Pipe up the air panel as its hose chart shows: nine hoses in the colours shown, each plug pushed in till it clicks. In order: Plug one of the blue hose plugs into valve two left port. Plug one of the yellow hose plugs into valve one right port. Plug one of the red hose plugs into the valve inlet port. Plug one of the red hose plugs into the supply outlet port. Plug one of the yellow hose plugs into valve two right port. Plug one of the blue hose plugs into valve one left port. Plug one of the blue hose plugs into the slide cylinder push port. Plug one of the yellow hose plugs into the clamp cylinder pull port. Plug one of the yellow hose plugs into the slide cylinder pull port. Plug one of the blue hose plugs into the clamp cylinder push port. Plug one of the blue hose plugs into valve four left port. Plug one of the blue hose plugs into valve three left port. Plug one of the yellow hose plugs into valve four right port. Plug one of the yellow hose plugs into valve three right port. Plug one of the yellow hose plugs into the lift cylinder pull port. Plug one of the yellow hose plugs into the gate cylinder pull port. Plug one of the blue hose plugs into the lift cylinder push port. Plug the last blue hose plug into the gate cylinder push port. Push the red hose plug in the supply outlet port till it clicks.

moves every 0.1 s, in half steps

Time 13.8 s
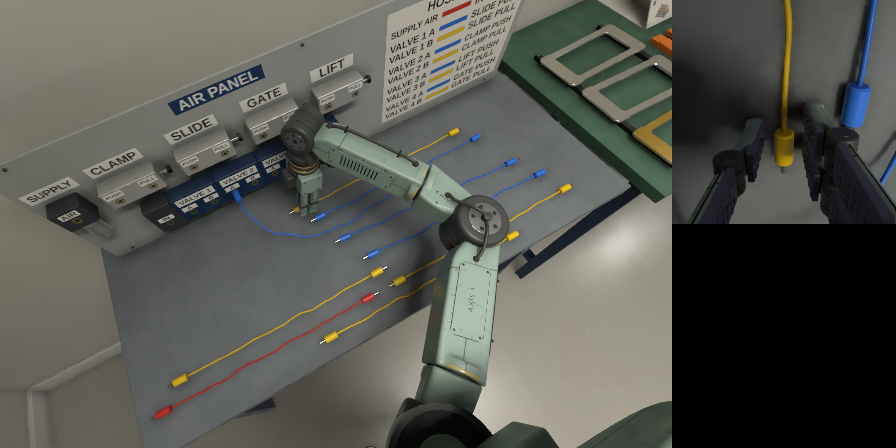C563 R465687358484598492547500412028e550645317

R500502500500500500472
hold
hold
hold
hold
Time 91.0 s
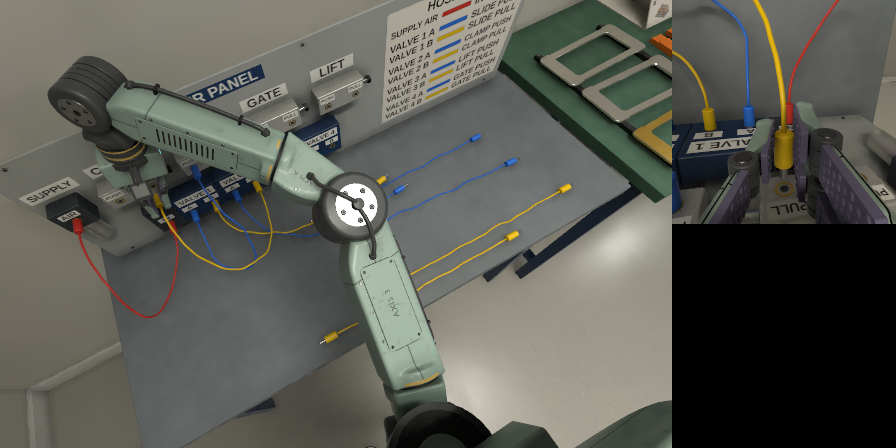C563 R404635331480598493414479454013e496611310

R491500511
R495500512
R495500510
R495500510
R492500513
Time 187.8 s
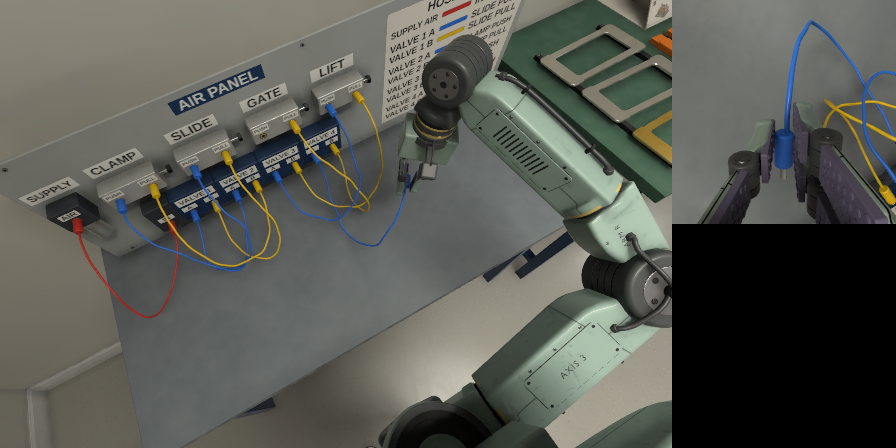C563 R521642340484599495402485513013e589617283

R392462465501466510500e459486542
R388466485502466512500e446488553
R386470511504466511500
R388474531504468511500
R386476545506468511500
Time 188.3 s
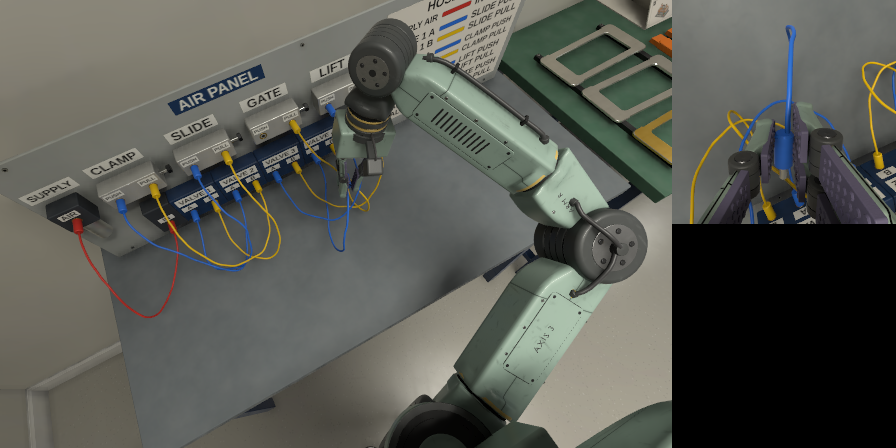C563 R493633338478597491404477482013e573614298

R387480547506468511500e406494559
R391486547506470513500e407496551
R396492548508472512500e409502544
R415504548507480508500e419508536
R439512547504488505500e438508524
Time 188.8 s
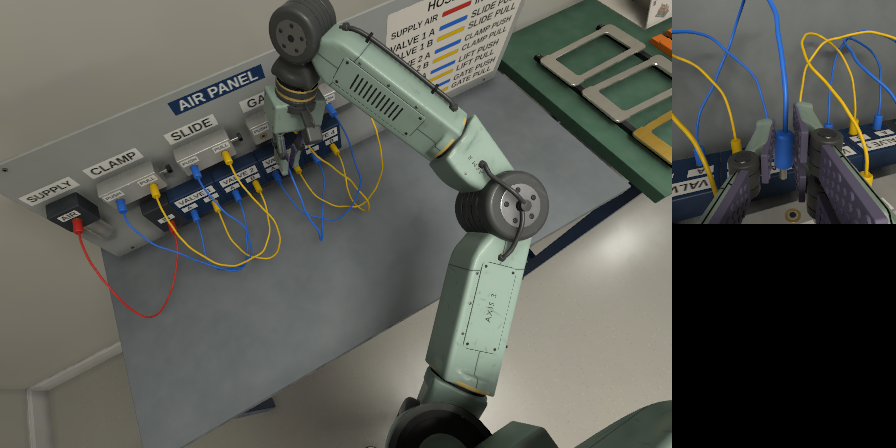C563 R465631350472595488414470458013e548614311

R461518544e455508516
R475520541
R485518532503500501500
R492510519
R497504509
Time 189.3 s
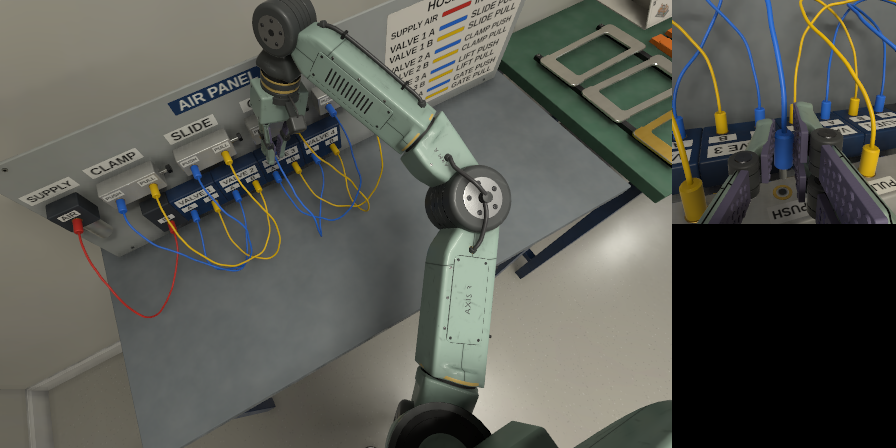C563 R459635359471595488416469455013e539616314

hold
hold
R500500500
hold
R497500503
R497500509
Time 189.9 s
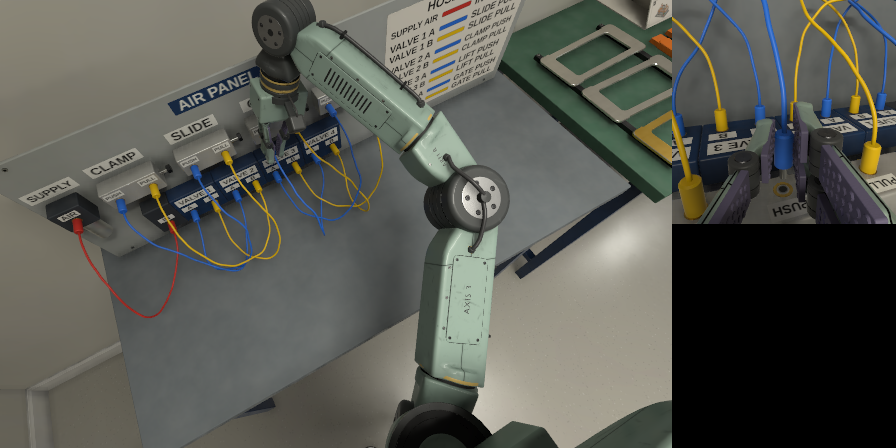C563 R458635359471595489416469455013e539616314

R495500512
R493500511
R493500511
R495500510
R494500513
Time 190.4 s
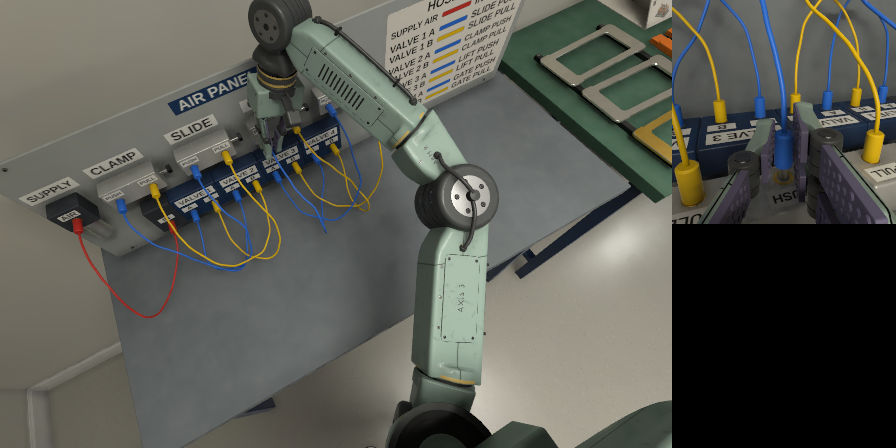C563 R457635362471595488416469455013e535616315

R490500516
R490500520
R490500520503500501500
R492500519
R492500515
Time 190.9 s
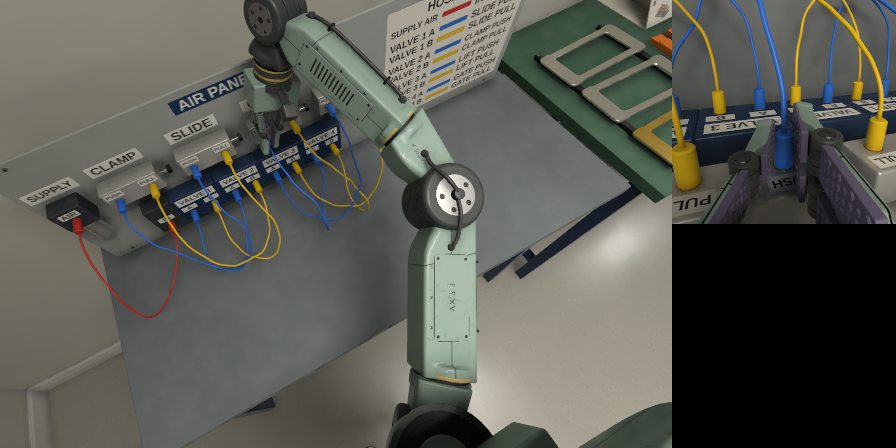C563 R455635365472595487416469455013e530616316

R496500508
R500500500
R501500497
R501500497
hold
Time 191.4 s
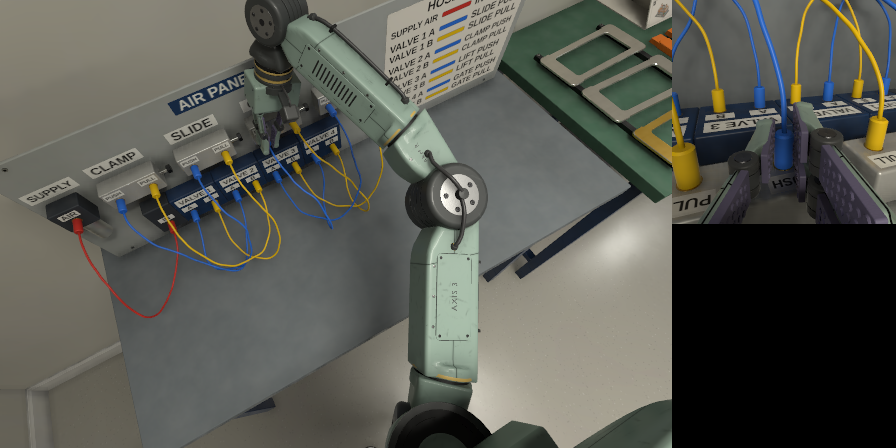C563 R455635365471595489416469455013e532616316

hold
R501500497500500500515
hold
hold
hold
hold
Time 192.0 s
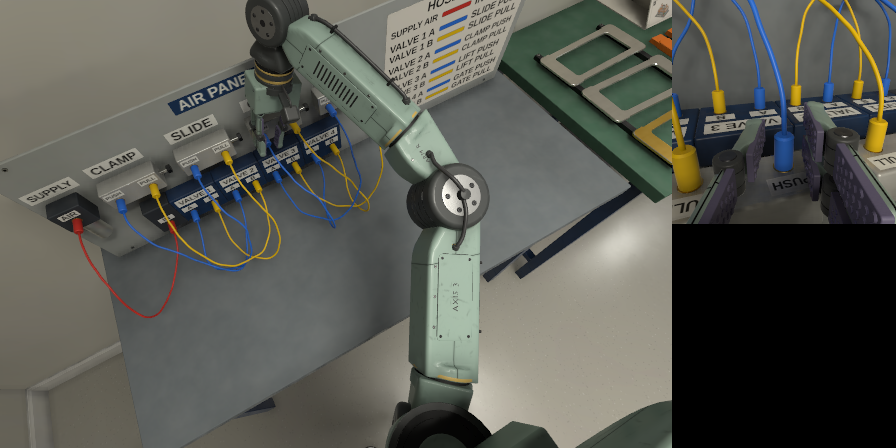C563 R455635365471595489416469455028e532616316

hold
R502498499
R506490494
R513480488e513486494
R517468474e522478489
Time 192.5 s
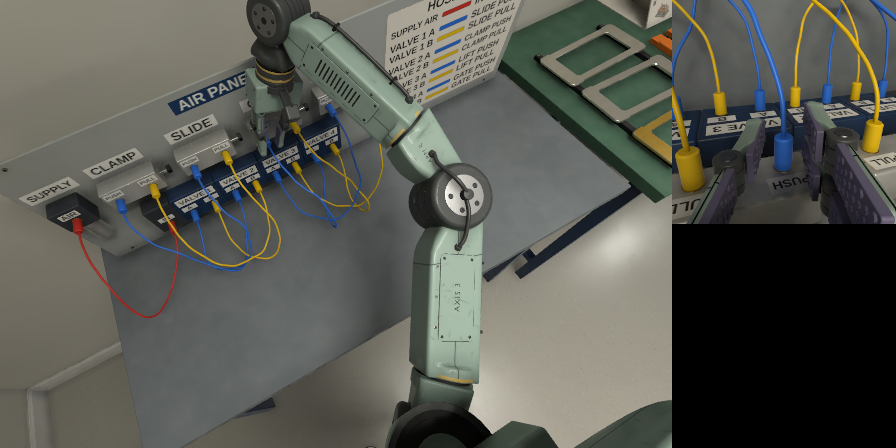C563 R457633364471595489416469455028e534615315

R516460457e529478486
R493468437499500503500e526486490
R465480423497500505500e518490492
R439492414495500506500
R426498412495500506500
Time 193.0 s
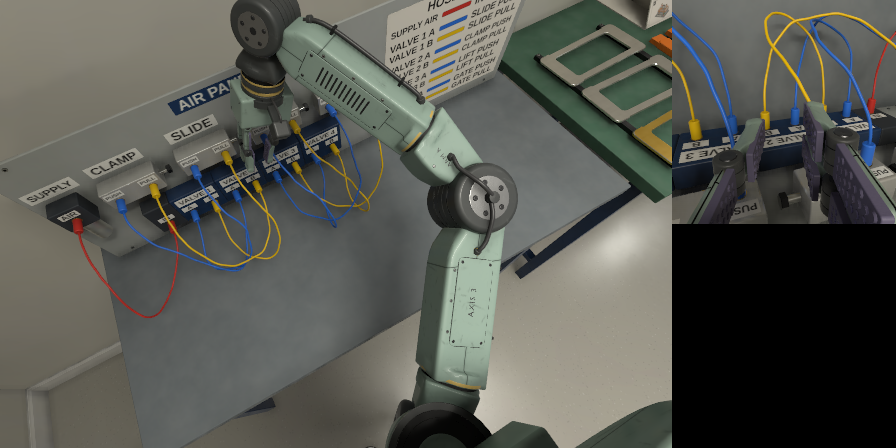C563 R452626347468594488417467455028e539612312

R416502414496500508500e477500505
R411500417496500508500e468494504
R405498425496500508500e453492504
R400500437496500508500e442492504
R393502446496500508500e423510510
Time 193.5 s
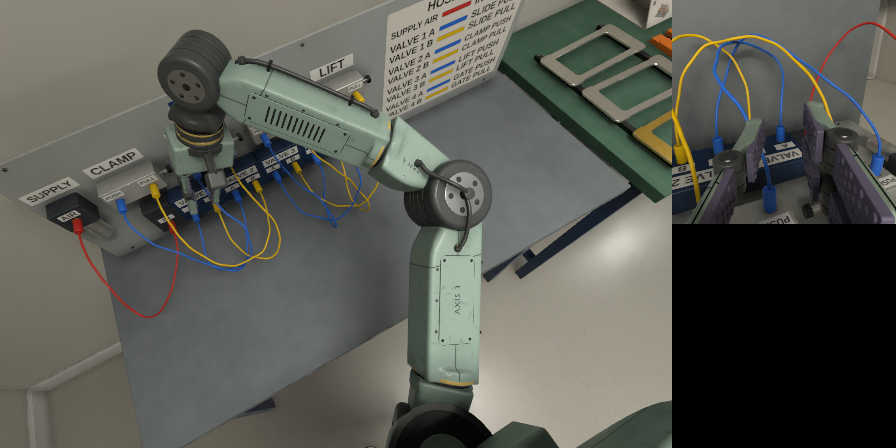C563 R428626326463592486419461456028e529610313

R392500457496500508500e411522511
R384502466496500508500e403516504
R384502478496500508500e405504492
R382500485499500509500e401500485
R378500493499502509500e396502476
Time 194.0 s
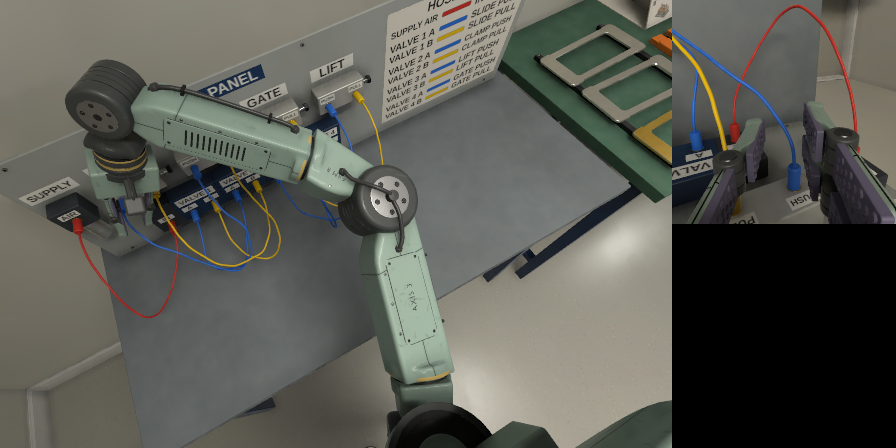C563 R398626318458589482422455458028e503613313

R384504499498502507500e398502470
R392504505498502507500
R413510509500502506500
R433518515
R461518517501500504500
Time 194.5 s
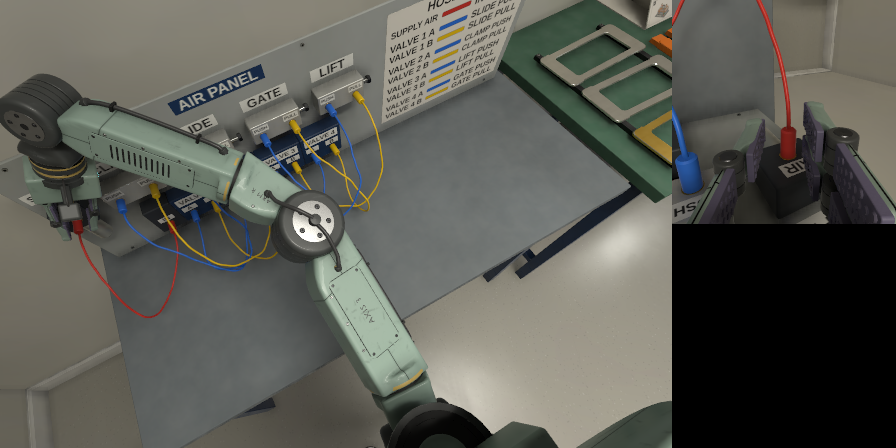C563 R373629318454587481423451459028e479614304

R481514512
R494508508
hold
R501500502
hold
hold
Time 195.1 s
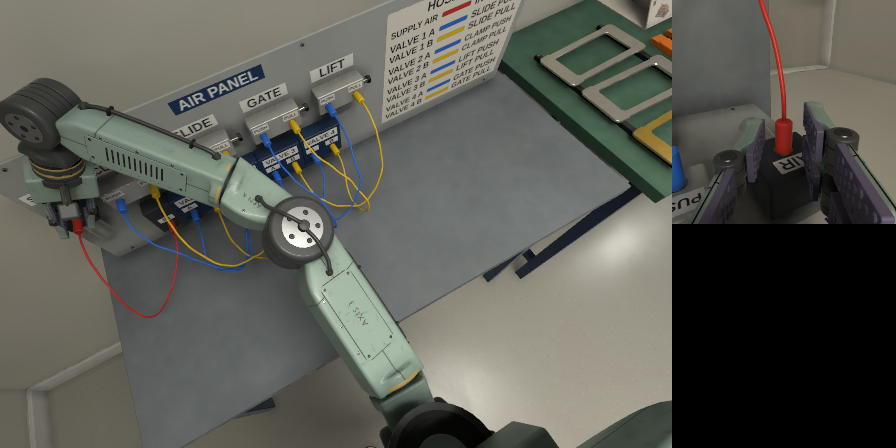C563 R371631320453586481424450459028e476615303

R497504499
R493510498
R491516499
R489518497
R491518497
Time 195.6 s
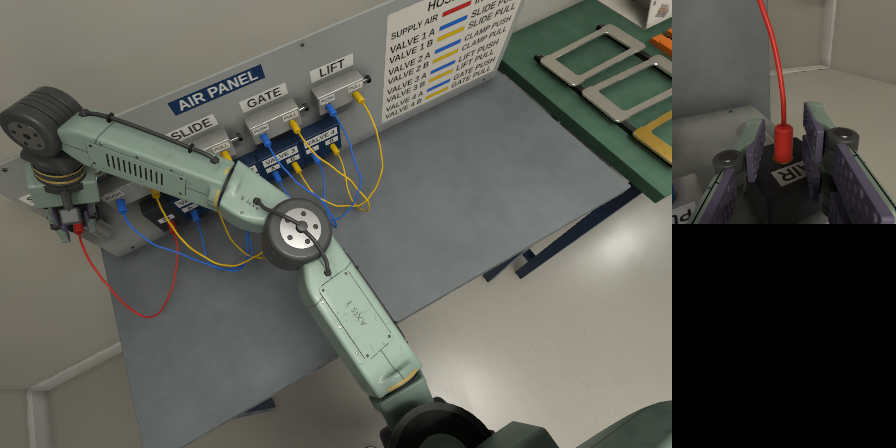C563 R369634319453586481424450459028e476617303

R493512498500502500500
R498508501
R500502500
hold
R500500500500500500472
R500500500
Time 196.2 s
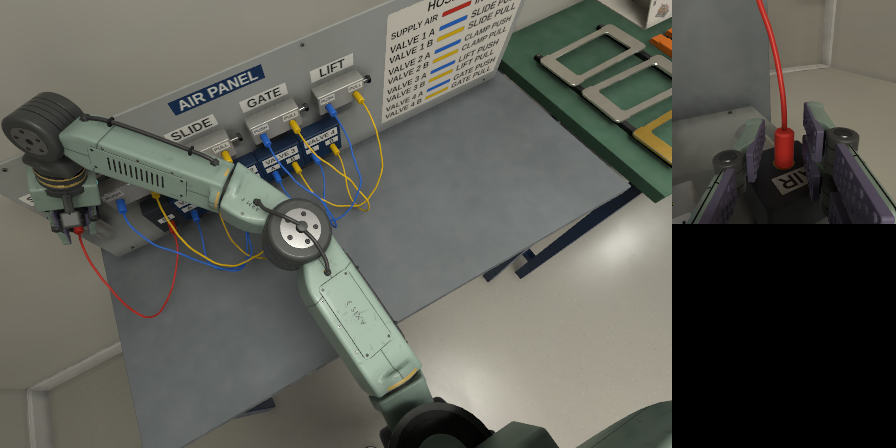C563 R368635319453586481423450460028e475618303

hold
hold
hold
hold
hold
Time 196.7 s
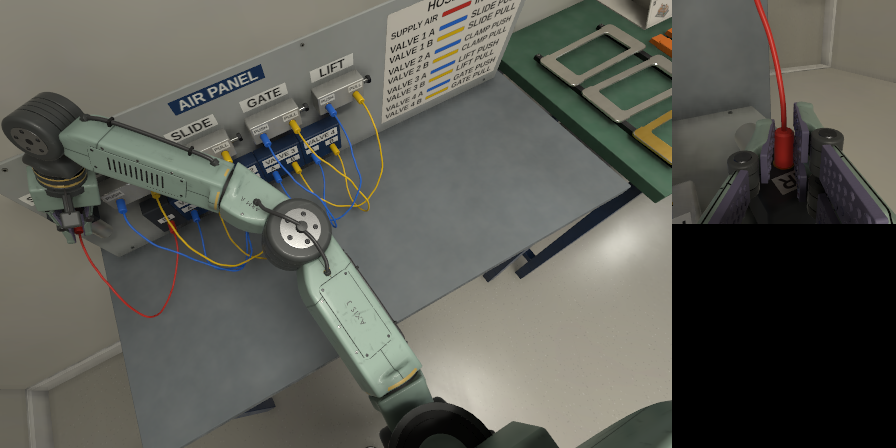C563 R368635319453586481423450460013e475618303

hold
hold
hold
R501500497
hold
R503500495
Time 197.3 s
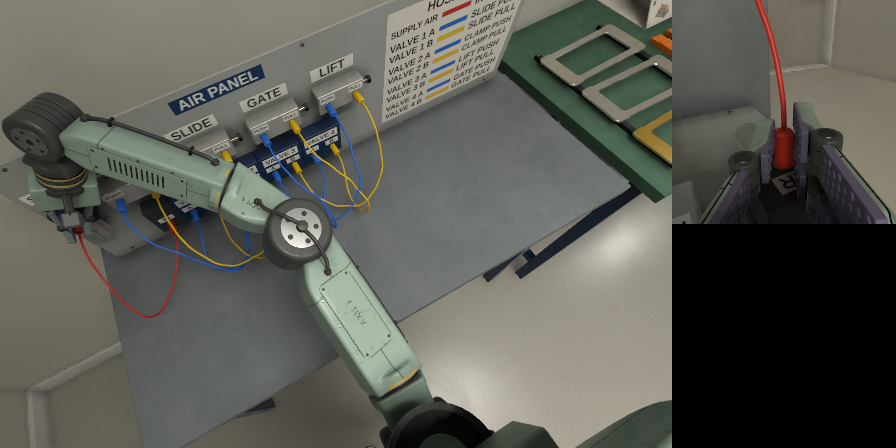C563 R368636319453586482423450460013e476618303

hold
hold
R501500496499498498515
hold
hold
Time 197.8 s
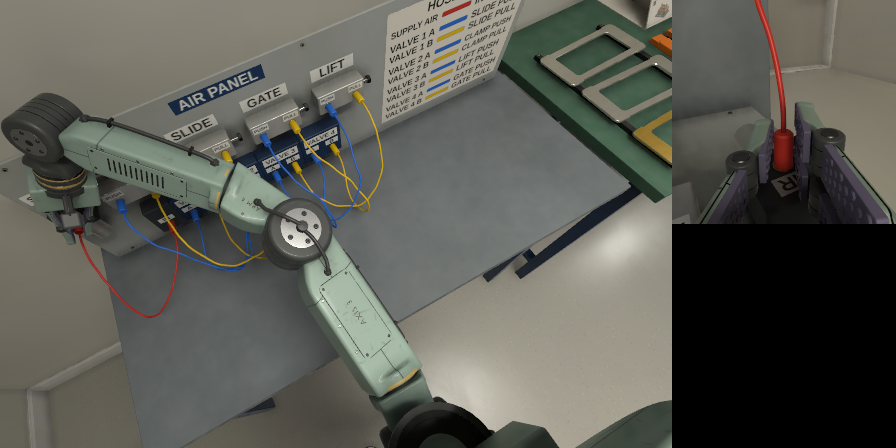C563 R368636319454587482424450459018e476618303

R502500499
hold
hold
R500498500500500500503
R507492496
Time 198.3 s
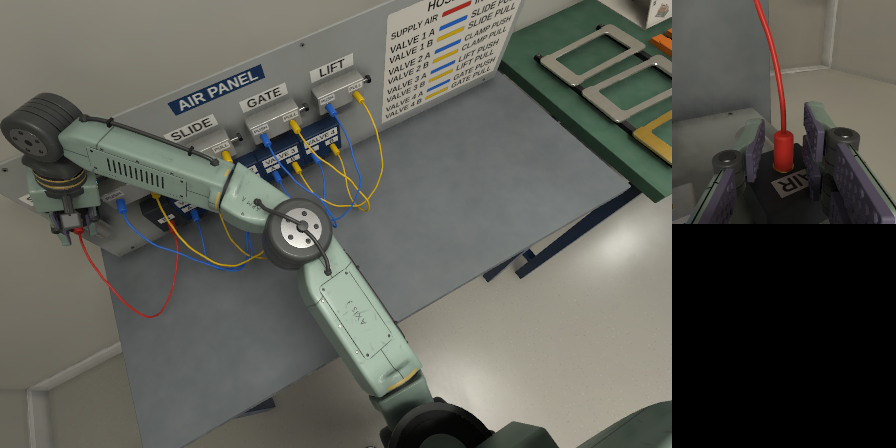C563 R369635318454587481423450459030e476618303

R517484488500500500512
R533470477e540478513
R544462467503502497519
R552466454508502493500
R555474443513502489523e542482512
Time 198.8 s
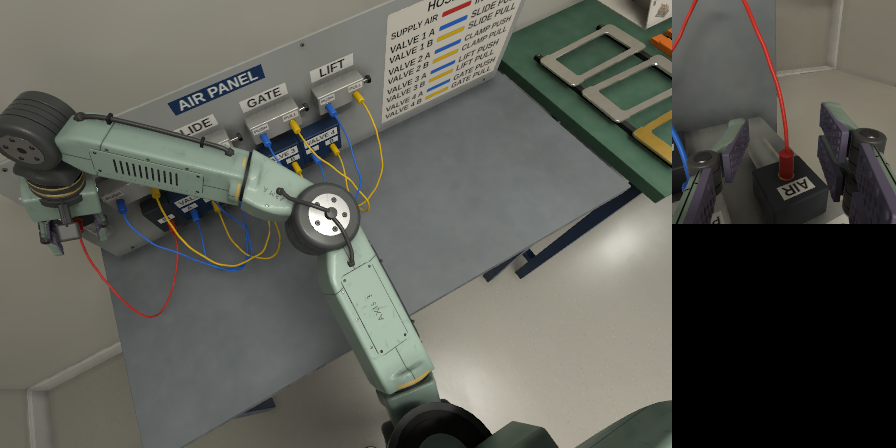C563 R379628310456589486422454458056e486612306

R556486438519502486500e528488508
R557488436522504483522e518488503
R557490434522504483500
R555490436520504483524
R553490437519504481500
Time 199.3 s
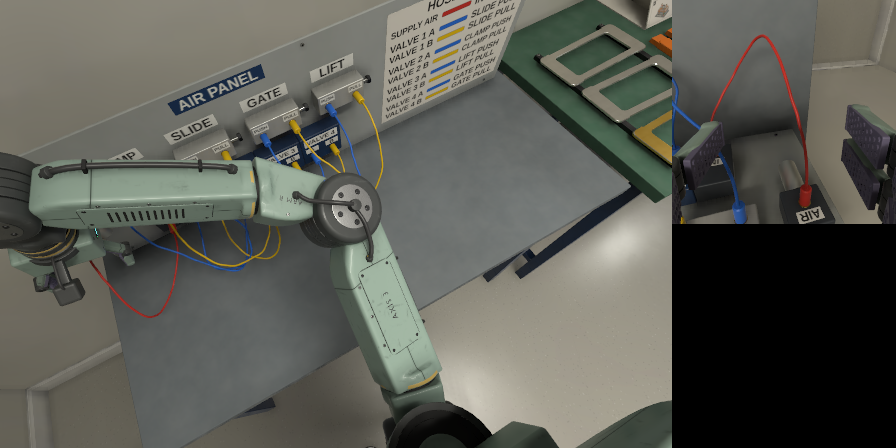C563 R394625293468595505415474454090e493607307

R550490440520502483514e493480485
R538494454515502487500e489492491
R524496471508502491500
R510498486505500494500
R503500495501500497500
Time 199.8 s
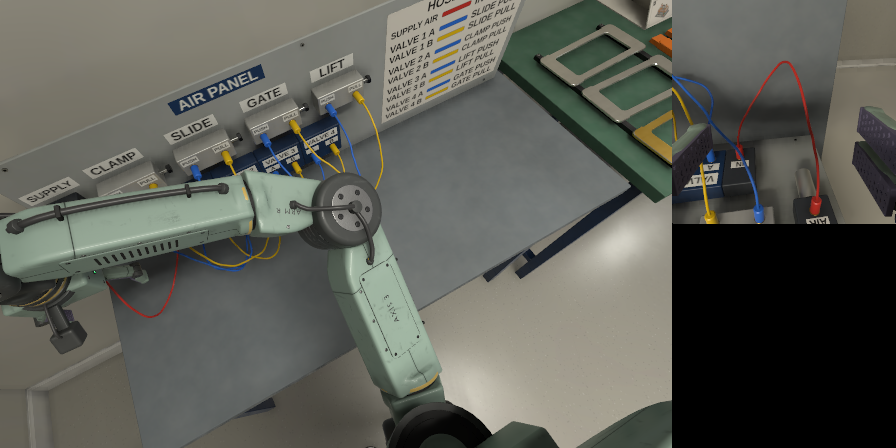C563 R401623285476596515413486453100e492603305

hold
hold
hold
hold
hold
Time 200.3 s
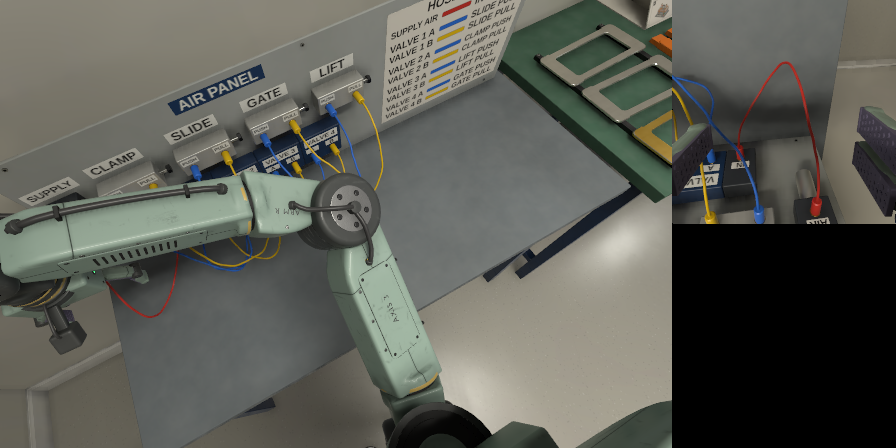C563 R401623285476596515413486454100e492603304

hold
hold
hold
hold
hold
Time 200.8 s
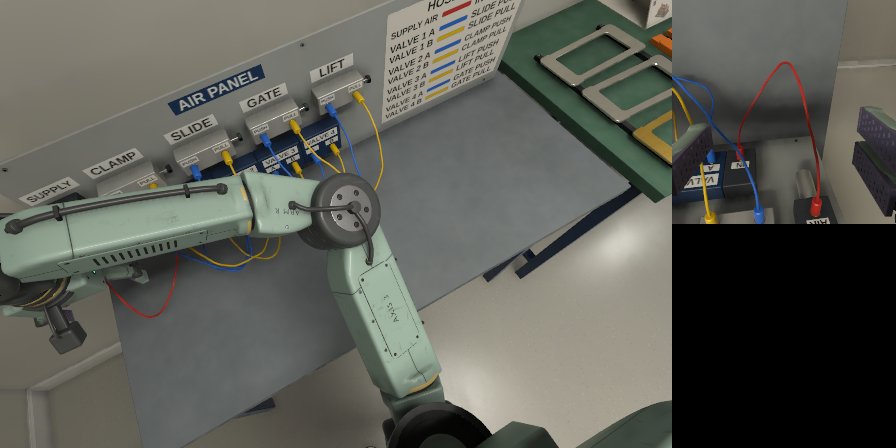C563 R401623285476596515413486454100e492603304

done
